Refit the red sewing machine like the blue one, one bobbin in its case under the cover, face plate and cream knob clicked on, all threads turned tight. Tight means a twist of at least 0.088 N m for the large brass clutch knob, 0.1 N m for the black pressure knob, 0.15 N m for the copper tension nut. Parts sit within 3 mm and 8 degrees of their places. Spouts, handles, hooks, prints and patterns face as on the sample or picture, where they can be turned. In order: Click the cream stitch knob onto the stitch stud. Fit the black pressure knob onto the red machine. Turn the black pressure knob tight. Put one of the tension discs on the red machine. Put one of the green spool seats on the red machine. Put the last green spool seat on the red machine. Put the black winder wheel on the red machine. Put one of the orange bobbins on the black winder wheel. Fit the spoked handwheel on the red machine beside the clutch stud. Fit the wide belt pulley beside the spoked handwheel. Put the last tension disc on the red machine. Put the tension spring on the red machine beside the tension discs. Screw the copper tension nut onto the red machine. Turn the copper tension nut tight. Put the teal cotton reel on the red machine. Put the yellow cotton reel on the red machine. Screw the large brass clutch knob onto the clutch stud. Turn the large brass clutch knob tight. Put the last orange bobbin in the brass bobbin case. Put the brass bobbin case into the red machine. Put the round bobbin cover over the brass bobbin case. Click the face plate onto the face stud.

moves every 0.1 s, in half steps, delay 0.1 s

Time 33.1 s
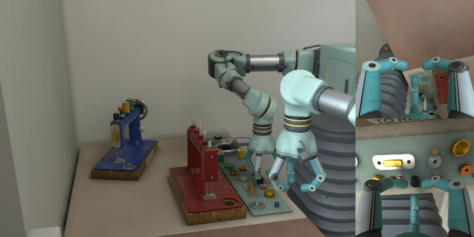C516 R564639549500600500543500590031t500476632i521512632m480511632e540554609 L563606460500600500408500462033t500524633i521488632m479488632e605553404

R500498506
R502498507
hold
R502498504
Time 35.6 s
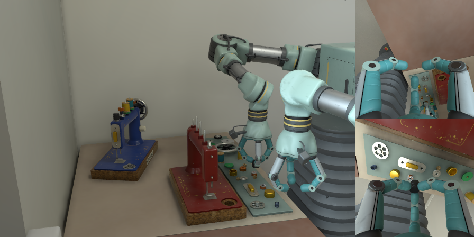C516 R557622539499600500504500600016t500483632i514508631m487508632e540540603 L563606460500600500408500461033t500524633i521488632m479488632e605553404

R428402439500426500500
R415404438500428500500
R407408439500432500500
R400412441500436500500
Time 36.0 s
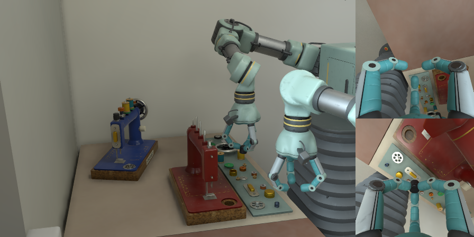C516 R543605528499600500461500592016t500483632i514508631m487508632e543526596 L563606460500600500408500462033t500524633i521488632m479488632e605553404

R398416442500438500500
R403422446500442500500
R413432453499448501500
R438464467499462501500
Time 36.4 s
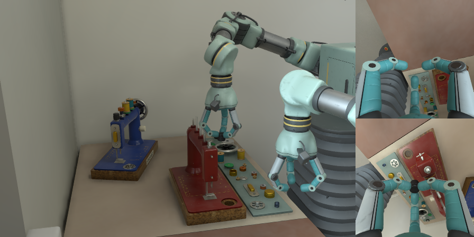C516 R525591518500600500431500572016t500483632i514508631m487508632e546520586 L563606460500600500408500462033t500524633i521488632m479488632e605553404

R462494482499476501500
R486510495
hold
hold
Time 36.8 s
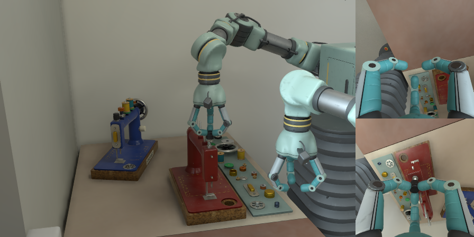C516 R518589514500600500421500561016t500483632i514508631m487508632e547521578 L563606460500600500408500462033t500524633i521488632m479488632e604553404

hold
hold
hold
R503500503
R501504501i489494493m511492491
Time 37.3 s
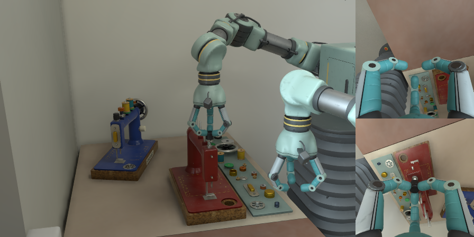C516 R518590514500600500421500561016t500483632i514508631m487508632e547521578 L563606460500600500408500462033t500524633i521488632m479488632e605553404

R501508501
R501508501
R501508501
R503508503
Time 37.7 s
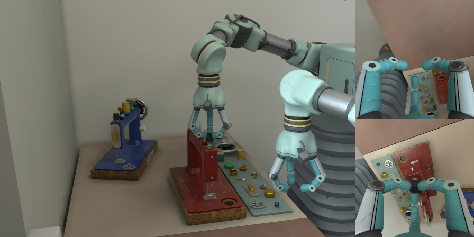C516 R518591514500600500421500561016t500483632i514508631m487508632e547522578 L563606460500600500408500462033t500524633i521488632m479488632e605553404

R503508503
R503508503
R503508503
R503506503
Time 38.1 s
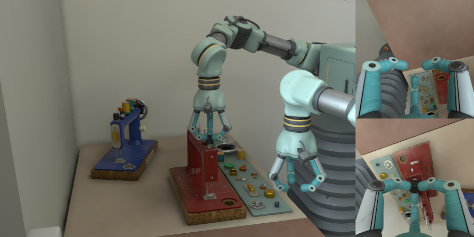C516 R518593514500600500421500561016t500483632i514508631m487508632e547523578 L563606460500600500408500462033t500524633i521488632m479488632e605553404

hold
hold
R503500503500546500500t500510494i487492491m513490489
R503500503500592500500t500512492i484491488m516489486
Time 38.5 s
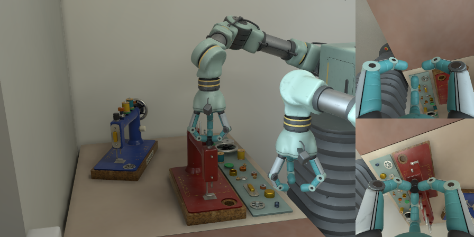C516 R518594514500600500421500562016t500483632i514508632m487508632e546524578 L563606460500600500408500462033t500524633i521488632m479488632e605553404

R503500503500628500500i484491487
R503500503500636500500t500513491
R503500503500638500500
R503500503500638500500
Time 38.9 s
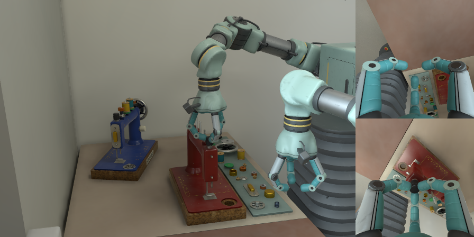C516 R518594514500600500482500598016t500483631i514508632m487508632e546524578 L563606460500600500408500462033t500524633i521488632m479488632e605553404

R503500503501638501500
R503500503501638501500
R501500501500638503500
R503500503499638501500
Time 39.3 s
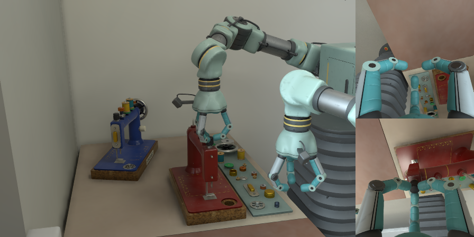C516 R518594514500600500561500579016t500483631i514508632m487508632e546524578 L563606460500600500408500461033t500524633i521488632m479488632e605553404

R503500503499638501500
R501500501500638500500
R501500501500638500500
R501500501500638500500
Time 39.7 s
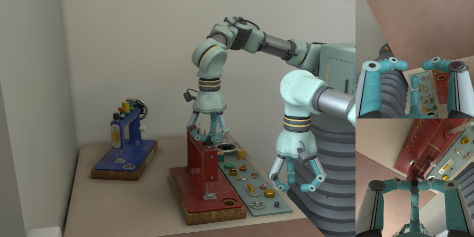C516 R518594514500600500600500508016t500483631i514508632m487508632e546524578 L563606460500600500408500462033t500524633i521488632m479488632e604553404

R503500503500638500500
R503500503500636500500
R502500504500636500500
R502500504499636501500
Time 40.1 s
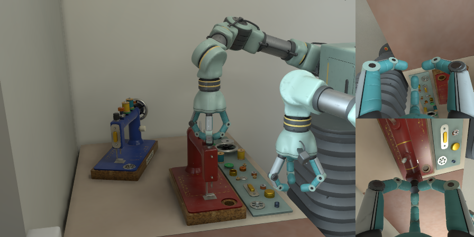C516 R518594514499600500573501431016t500483631i514508632m487508632e546524578 L563606460500600500408500462033t500524633i521488632m479488632e604553404

R502500504497638500500
R503500503497638500500
R502500504499638499500
R503500503500630500500m516488486
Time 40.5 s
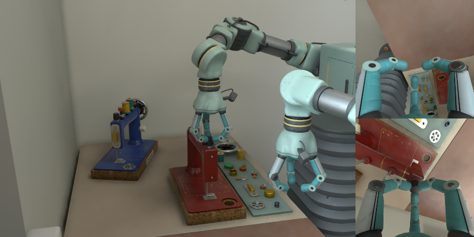C516 R518594514499600500509500400016t500483631i514508631m487508632e546524578 L563606460500600500408500462033t500524633i521488632m479488632e604553404

R503500503500590500500
R503498503500546500500
hold
hold
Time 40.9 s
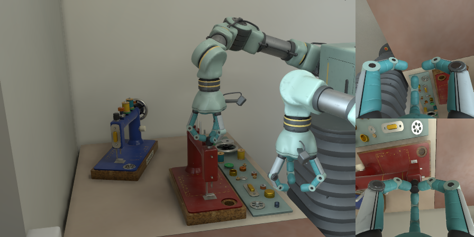C516 R518594514499600500450500413016t500483631i514508631m487508632e546524578 L563606460500600500408500462033t500524633i521488632m479488632e604553404

hold
Rt500507496i491495494m509493493
R503498503500498500500t500500499i499500500m501500500
R503498503500496500500t500498500i501501500m499501500
R503498503500488500500t500497500i502501500m498501500
R503498503500450500500t500496500i503502500m497502500
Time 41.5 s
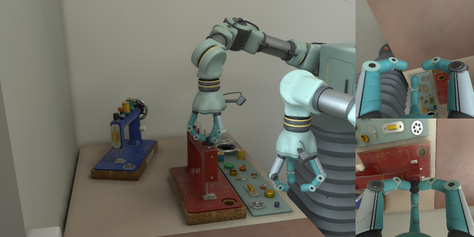C516 R518594514500600501451500413019t500482631i515509632m485509632e546525578 L563606460500600500408500462033t500524633i521488632m479488632e605553404

R503498503500408500500
R503498503500374500500t500499500i502501500
R503496503500364500500i502501500m498501500
R503496503500362500500t500500501
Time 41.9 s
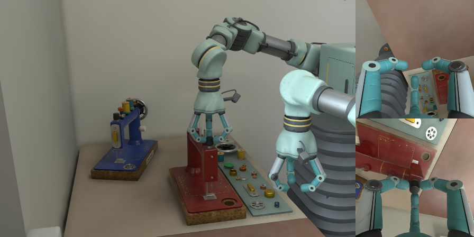C516 R518594514500600501493501400025t500479631i517510632m483510632e546524578 L563606460500600500408500462033t500524633i521488632m479488632e605553404

R503496503500362500500t500499501
R503498503500362500500i501500501
R503498503500362500500
R503498503500362500500
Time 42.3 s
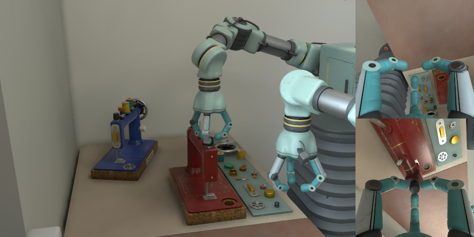C516 R518594514499600500577501436027t500478632i519511632m482511632e546524578 L563606460500600500408500462033t500524633i521488632m479488632e605553404

R503498503500360500500
R503498503500360500500
R503498503500360500500
R502496504500362500500
